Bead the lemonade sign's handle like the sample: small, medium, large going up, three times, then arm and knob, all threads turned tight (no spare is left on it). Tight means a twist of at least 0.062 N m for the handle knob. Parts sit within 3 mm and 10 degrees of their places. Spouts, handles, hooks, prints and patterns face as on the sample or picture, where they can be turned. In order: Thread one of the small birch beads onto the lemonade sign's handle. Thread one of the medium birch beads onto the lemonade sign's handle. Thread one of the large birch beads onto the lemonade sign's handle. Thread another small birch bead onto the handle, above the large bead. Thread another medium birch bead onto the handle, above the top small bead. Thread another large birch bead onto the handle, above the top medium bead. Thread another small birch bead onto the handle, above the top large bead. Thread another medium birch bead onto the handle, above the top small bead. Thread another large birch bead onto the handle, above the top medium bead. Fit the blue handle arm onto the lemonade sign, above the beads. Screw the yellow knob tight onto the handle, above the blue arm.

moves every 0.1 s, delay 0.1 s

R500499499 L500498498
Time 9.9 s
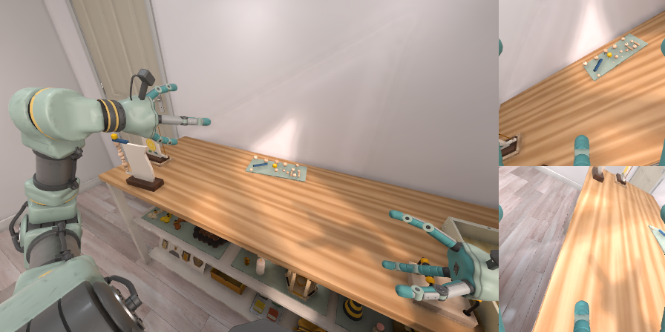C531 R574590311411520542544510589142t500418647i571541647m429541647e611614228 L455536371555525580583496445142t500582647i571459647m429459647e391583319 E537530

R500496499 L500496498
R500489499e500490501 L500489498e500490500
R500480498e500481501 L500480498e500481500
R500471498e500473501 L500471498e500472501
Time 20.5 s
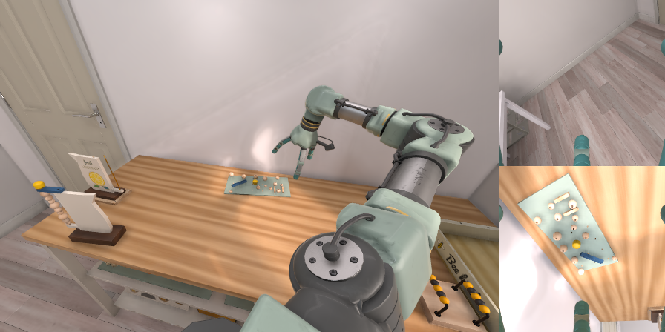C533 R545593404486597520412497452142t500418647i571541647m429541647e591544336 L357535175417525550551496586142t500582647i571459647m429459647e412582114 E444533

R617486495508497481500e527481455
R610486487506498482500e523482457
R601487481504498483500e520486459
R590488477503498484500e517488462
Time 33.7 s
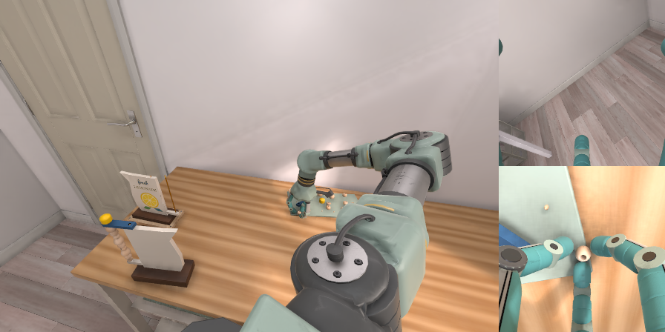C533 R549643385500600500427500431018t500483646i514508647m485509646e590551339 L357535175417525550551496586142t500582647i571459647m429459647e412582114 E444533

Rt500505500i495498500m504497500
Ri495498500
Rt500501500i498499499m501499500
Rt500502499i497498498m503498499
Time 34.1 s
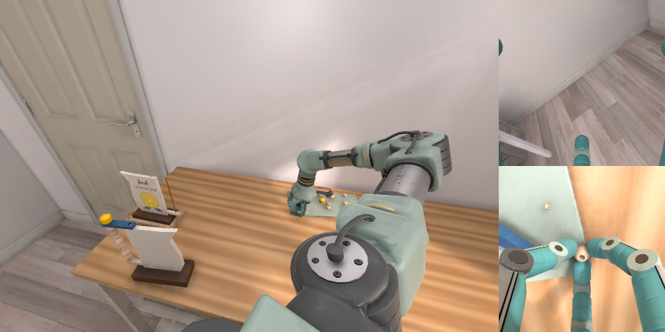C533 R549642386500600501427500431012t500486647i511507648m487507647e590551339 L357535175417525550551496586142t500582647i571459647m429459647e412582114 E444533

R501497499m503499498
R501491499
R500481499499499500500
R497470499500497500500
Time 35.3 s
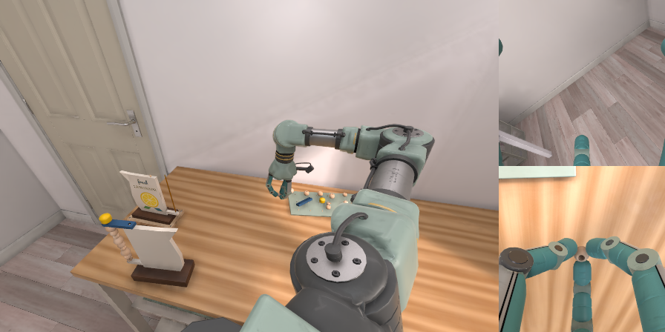C533 R524616383500600500444500417012t500486647i511506647m488508646e584551344 L357534175417525550551496586142t500582647i571459647m429459647e412581114 E444533

R442461495500488500500
R442461495500488501500
R442461495500487501500m502498499
R443462495500487500500e442510527 Le500501500
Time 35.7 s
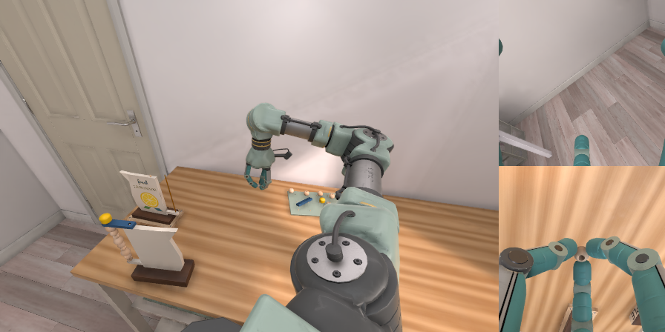C533 R503602382499600500458499409012t500486647i511506647m488508646e567558356 L357534175417525550551496586142t500582647i571459647m429459647e412582114 E444533

R443462495500487500500e439502526
R443461495501487500500e439490521 Le500501500
R442461495501487500500e440479516 Le500500500
R442462495501487500500e441471512
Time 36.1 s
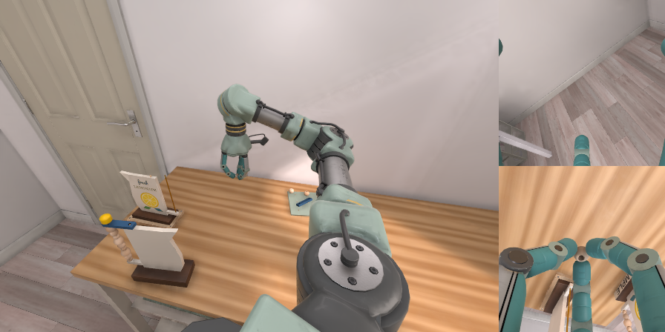C533 R483590380499600500472499404012t500486647i511506647m487507646e547556363 L357535175417525550551496586142t500582647i571459647m429459647e412582114 E444533

R442465495500488500500e444466507
R443471495500488500500e445465503
R449482496500490500500e452473500
R460494497501493501500e464483499
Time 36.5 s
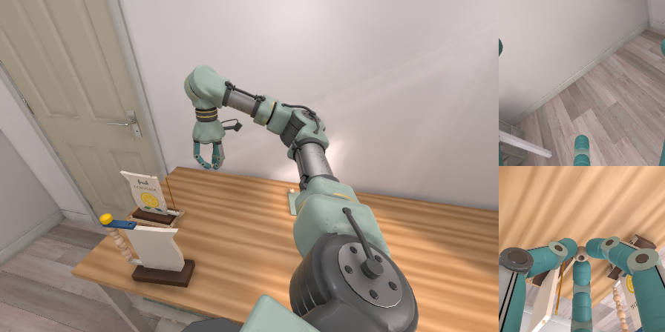C533 R464580379500600499485499401012t500486647i511506647m487507646e529545365 L358535175417525550551496586142t500582647i571459647m429459647e412582114 E444533

R474503498501496501500
R488506498
R496505499
hold
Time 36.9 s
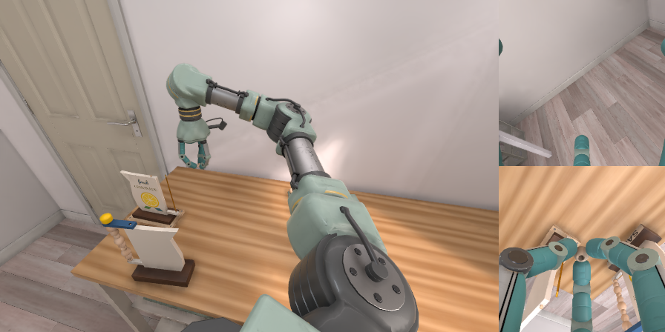C533 R457582378500600500489500401012t500486647i511506647m487507646e524544365 L358535175417525550551496586142t500582647i571459647m429459647e412582114 E444533

hold
hold
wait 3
R503499500
hold
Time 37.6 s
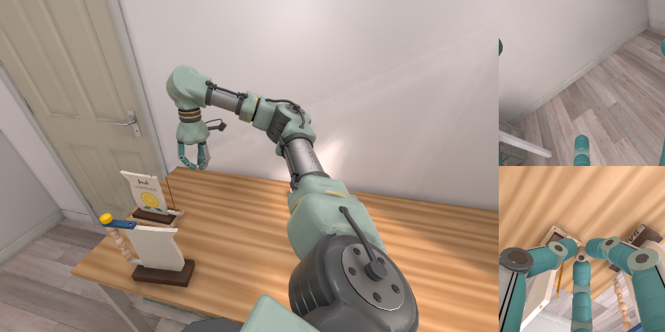C533 R457582378499600500489500401012t500486647i511506647m487507646e524544365 L358535175417525550551496586142t500582647i571459647m429459647e412582114 E444533

hold
hold
hold
R493499499
R483499499
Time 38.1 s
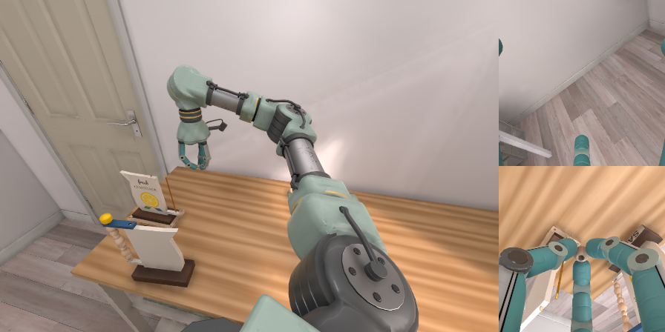C533 R458582378499600500489500401012t500486647i511506647m487507646e524544365 L358535175417525550551496586142t500582647i571459647m429459647e412582114 E444533

R468499498
R457499497
R447499496
R444499496
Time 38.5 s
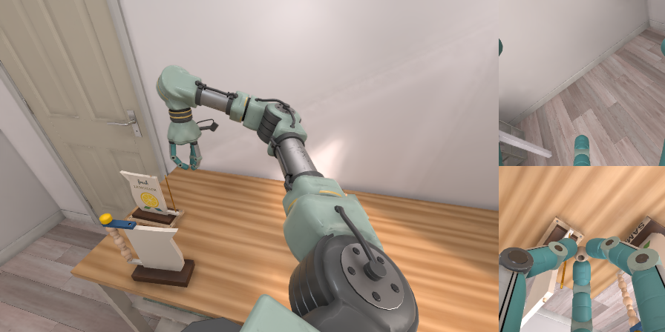C533 R449582378499600500489500401012t500486647i511506647m487507646e515544364 L358535175417525550551496586142t500582647i571459647m429459647e412582114 E444533

R451499496
R462499497
R476498498
R487498499
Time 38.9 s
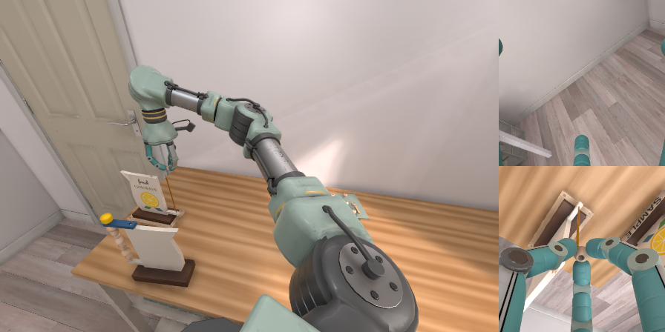C533 R431582377500600500489500401012t500486647i511506647m487507646e496542360 L358535175417525550551496586142t500582647i571459647m429459647e413582114 E444533

hold
R499499500
hold
hold
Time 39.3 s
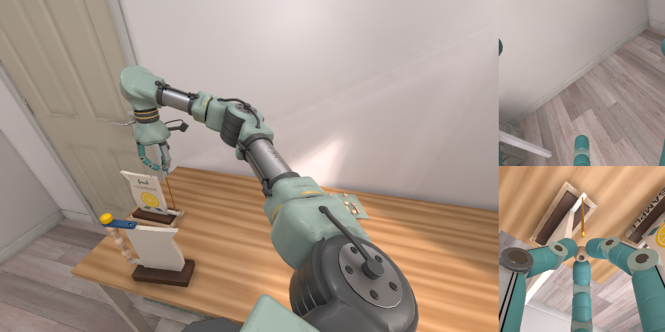C533 R428582376499600500489500401012t500486647i511506647m487507646e494542359 L358535175417525550551496586142t500582647i571459647m429459647e413582114 E444533

hold
R503504500
R504509499
R504512500
R504512500
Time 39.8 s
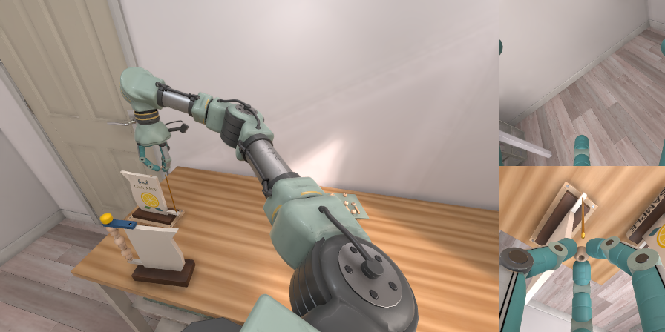C533 R429584376499600500489500401012t500486647i511506647m487507646e495544360 L358535175417525550551496586142t500582647i571459647m429459647e413582114 E444533

R503510500
R502510499
R501512499
R501516499
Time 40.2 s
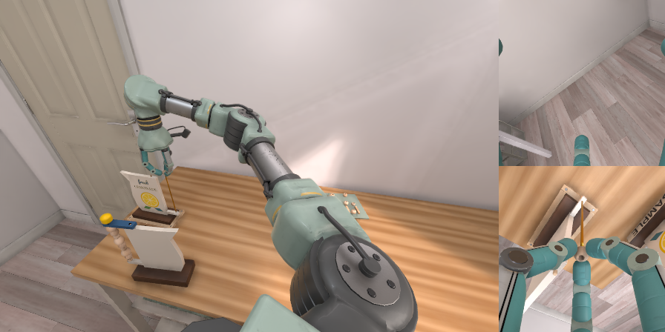C533 R429588376499600500489500401012t500486647i511506647m487507646e496546360 L358535175417525550551496586142t500582647i571459647m429459647e413582114 E444533

R501521500
R502525500
R502525500
R502523500
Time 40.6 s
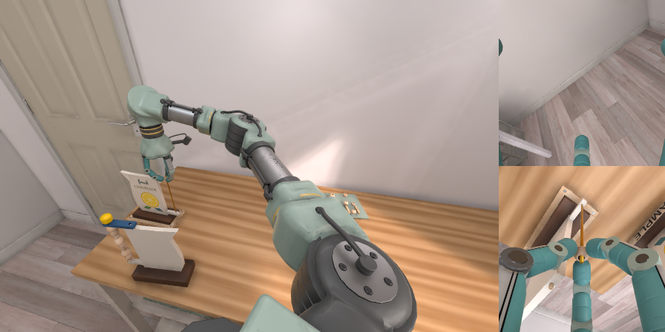C533 R429595376500600500489500401012t500486647i511506647m487507646e497552361 L358535175417525550551496586142t500582647i571459647m429459647e412582114 E444533

R501515500
hold
hold
hold
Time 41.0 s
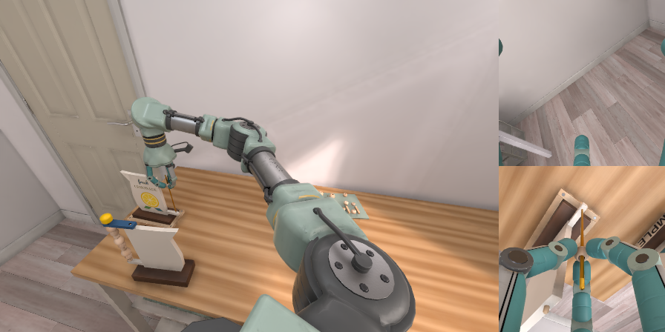C533 R429601376499600500489500401012t500486647i511506647m487507646e497554361 L358535175417525550551496586142t500582647i571459647m429459647e412582114 E444533

hold
R502498500t500501499i499499499m501500499
R502497500t500501500i499500500m501500500
Rt500498500i501501500m499501500
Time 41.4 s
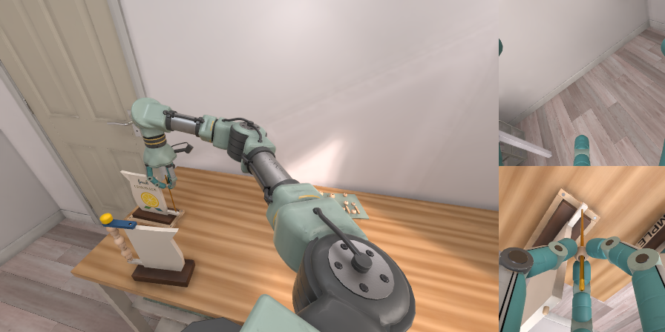C533 R429601376499600500489500401012t500486647i511507647m487507646e497554362 L358535175417525550551496586142t500582647i571459647m429459647e412582114 E444533

R501496500t500497500i503502500m497501500
Rt500495500i504502500m496502500
R501495499t500493500i507504500m494503500
R501492499t500495500i505503500m496502500
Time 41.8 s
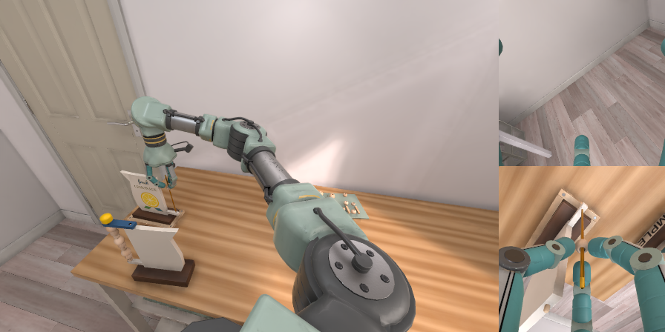C533 R429600376499600500489500401017t500483647i514508647m485509646e497554361 L358535175417525550551496586142t500582647i571459647m429459647e412582114 E444533

R501485499
R501472500
R504461500
R517458502500503500500
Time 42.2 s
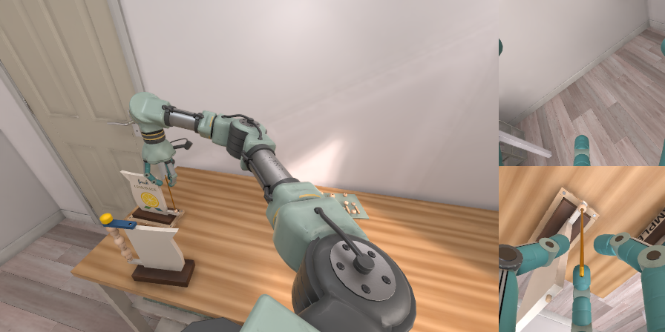C533 R429596376499600500489500401027t500478647i518511647m481511646e497551361 L358535175417525550551496586142t500582647i571459647m429459647e413582114 E444533

R533463503500506499500
R550480505501509499500
R561498506501511499500
R567512506501512499500
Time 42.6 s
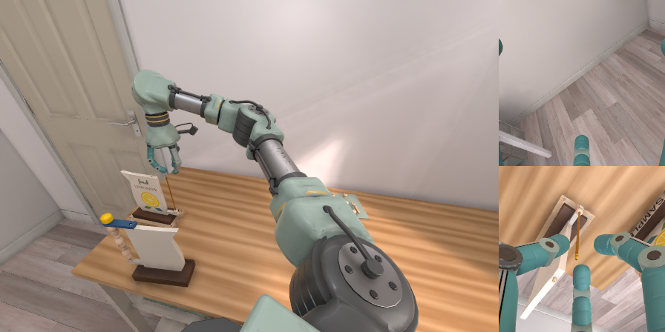C533 R440584378500600501482501402027t500478647i519511647m481511646e509544364 L358535175417525550551496586142t500582647i571459647m429459647e413582114 E444533

R569518507501512499500
R568519506501512499500
R567520506501513499500
R567520505500513498500
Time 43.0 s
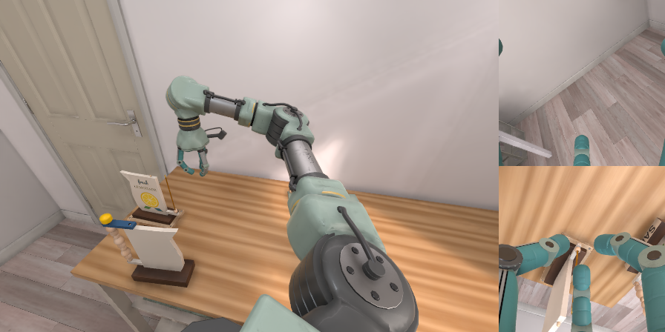C533 R462590380501600503469503405027t500478647i519511647m481511646e531548365 L358535175417525550551496586142t500582647i571459647m429459647e412582114 E444533

R567520506501513498500
R567520506501513499500
R567521506501513499500
R568521506501513499500
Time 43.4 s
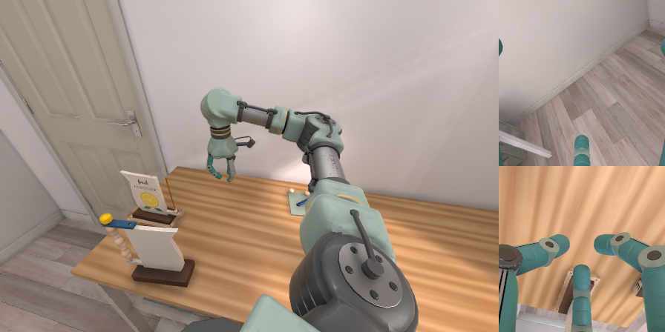C533 R484597382503600504455504411027t500478647i519511647m481511646e551553362 L358535175417525550551496586142t500582647i571459647m429459647e412582114 E444533

R567520505501512499500
R567520505501512499500
R567520505501513498500
R567520506501513498500
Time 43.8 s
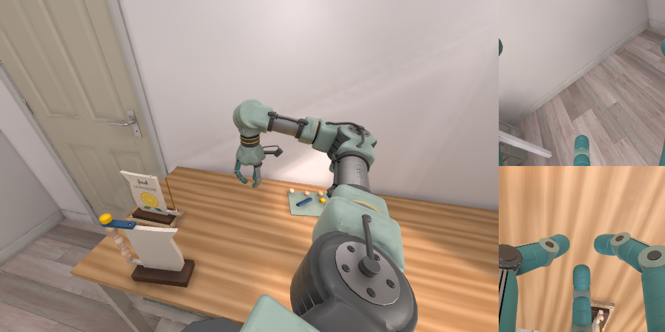C533 R503603384504600504444506417027t500478647i519511647m481511646e565556357 L357535175417525550551496586142t500582647i571459647m429459647e412582114 E444533

R567520506501513498500
R567519506501513499500
R567520506501513499500
R567520506502513499500e535508468
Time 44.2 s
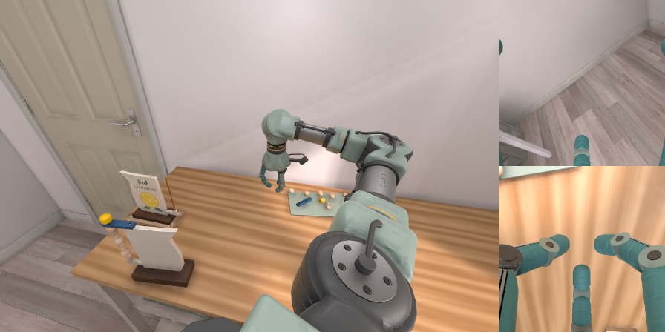C533 R528611387506600504431507428027t500478647i519511647m481511646e584559345 L357535175417525550551496586142t500582647i571459647m429459647e412582114 E444533

R567520505502512499500e532509469
R567520505502512499500e529511469
R567520505501513499500e525512471
R566520506501513499500
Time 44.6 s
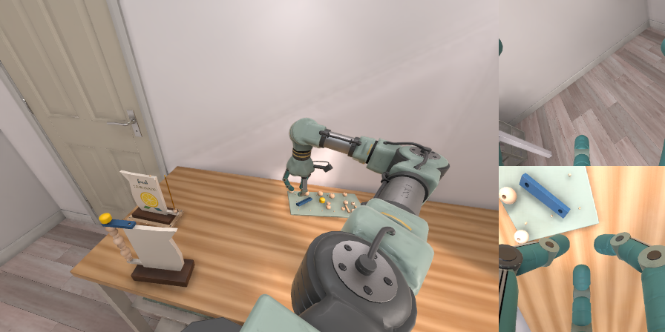C533 R550618389508600505421509439027t500478647i519511647m481511646e595561334 L357534175417525550551496586142t500582647i571459647m429459647e412581114 E444533

R566521506501513499500
R563523505502512499500
R557524504502511499500e512515481
R541527503502509499500
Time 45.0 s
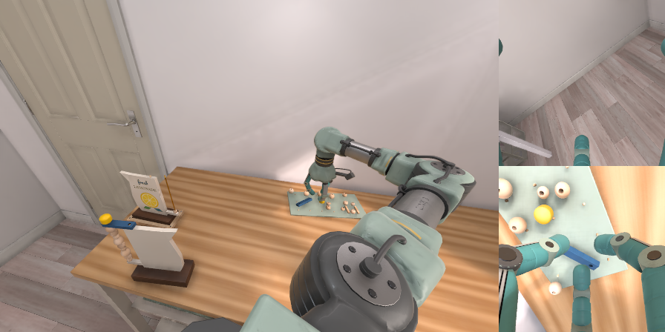C533 R569625391509599504414510450027t500478647i519511647m481511646e599565328 L357535175417525550551496586142t500582647i571459647m429459647e412582114 E444533

R523527502501506499500
R510521500
R503514500
R501506499
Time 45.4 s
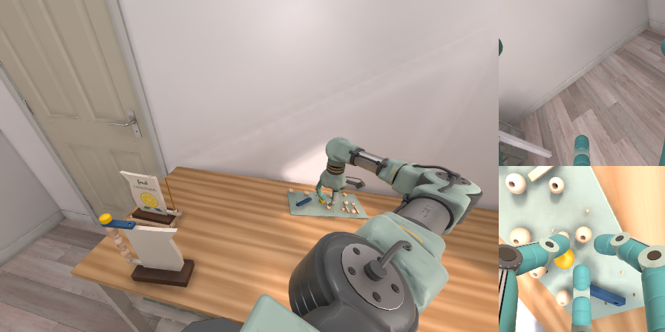C533 R579635392511599505410512458027t500478647i519511647m481511646e600569325 L357535175417525550551496586142t500582647i571459647m429459647e411582114 E444533

hold
hold
hold
hold
hold
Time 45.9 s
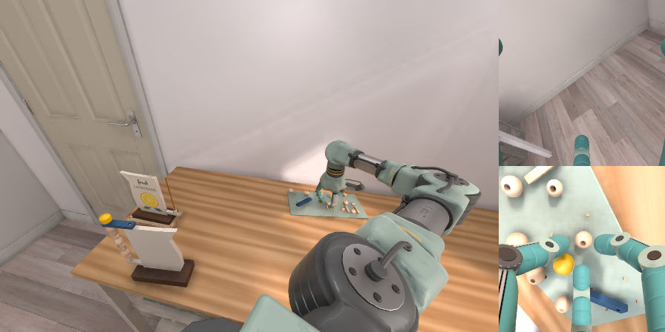C533 R579636392511599505410512458027t500478647i519511647m481511646e600569325 L357535175417525550551496586142t500582647i571459647m429459647e412582114 E444533

R500499499
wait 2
R500503498500501500500
R501509498
R502513498
R502514500e499508499
R502512500
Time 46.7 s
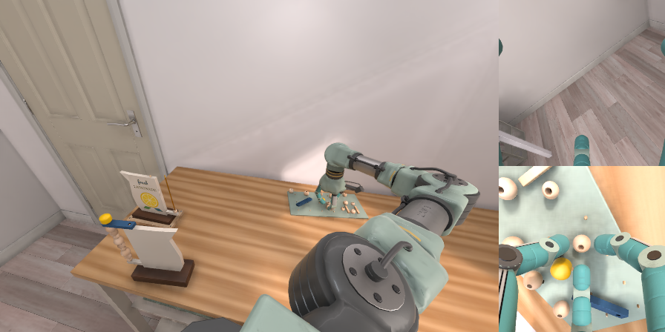C533 R580639392511599505410512458027t500478647i519511647m481511646e600570325 L357535175417525550551496586142t500582647i571459647m429459647e412582114 E444533

R502509500
hold
hold
hold
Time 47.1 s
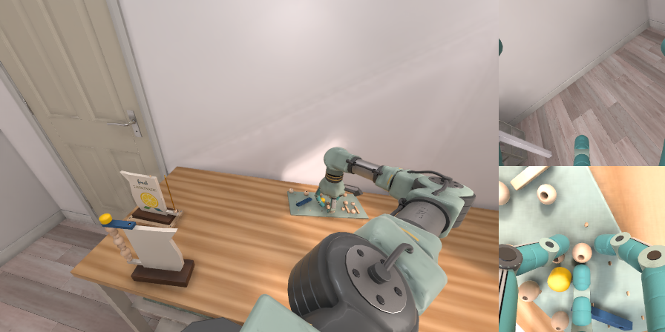C533 R580642392511599505410512458027t500478647i518511647m481511646e600572326 L357535175417525550551496586142t500582647i571459647m429459647e412582114 E444533

hold
hold
Ri501500500
Rt500506500i496497500m504498500
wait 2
Rt500506500i496498500m504498500
Rt500505500i496498500m504498500
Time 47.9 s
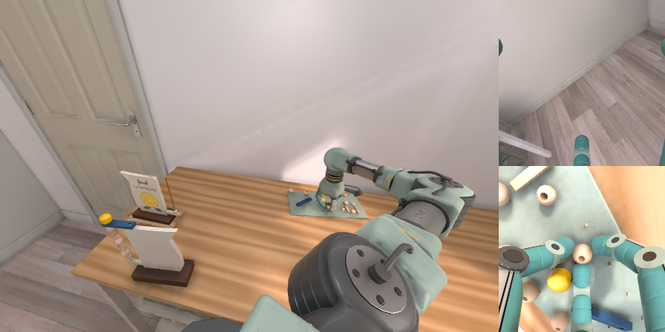C533 R580642392511599505410512458019t500484647i515508647m484509646e600572325 L357535175417525550551496586142t500582647i571459647m429459647e412582114 E444533

Rt500501500i499500500m501500500
Rt500503498i495498498m504498498
Ri495498497
R500496499
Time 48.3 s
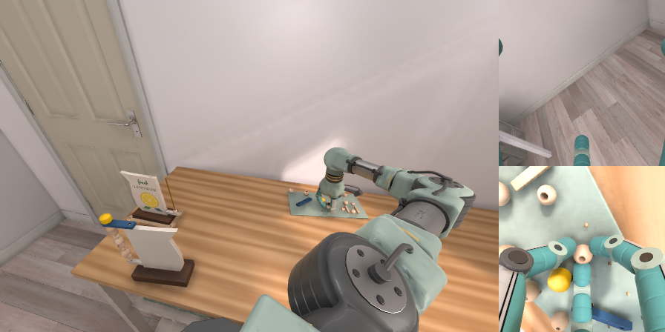C533 R580642392511599505410512458016t500486647i514508647m485508647e600572325 L357535175417525550551496586142t500582647i571459647m429459647e412582114 E444533

R500490499i496498498
R498480499500498500500
R494469499500495500500
R480464497500491500500e500490502
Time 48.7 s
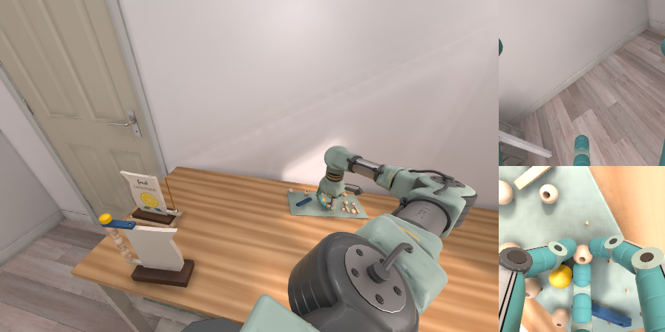C533 R580639392511599505410512457015t500486647i514508646m485508647e600570325 L357535175417525550551496586142t500582647i571459647m429459647e411582114 E444533

R462464495500486500500
R446467494500483500500
R437471493500481500500
R434473493500480500500e483489524
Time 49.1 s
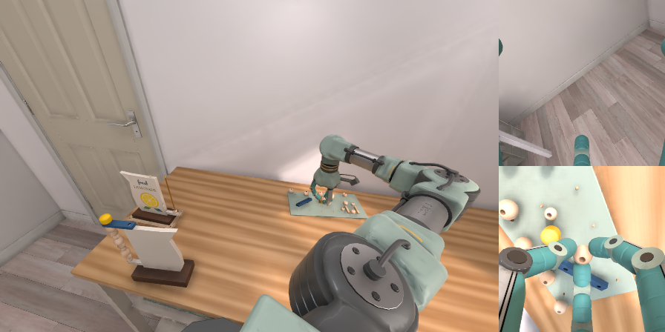C533 R567627391510599507418512444015t500486647i514508646m485508647e598565329 L357535175417525550551496586142t500582647i571459647m429459647e411582114 E444533

R433475492500480500500e480492526
R434475492500480500500
R434475492500480500500
R434475492499480500500
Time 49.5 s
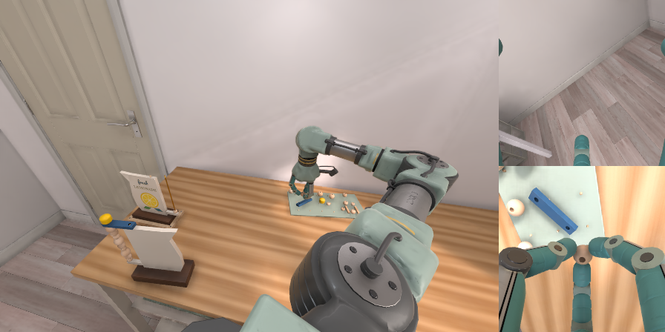C533 R548620389509599509431513429015t500486647i514508646m485508647e593563335 L357535175417525550551496586142t500582647i571459647m429459647e412582114 E444533

R433475492499480500500
R433474492500480501500
R433474492500481501500
R434474492500481501500
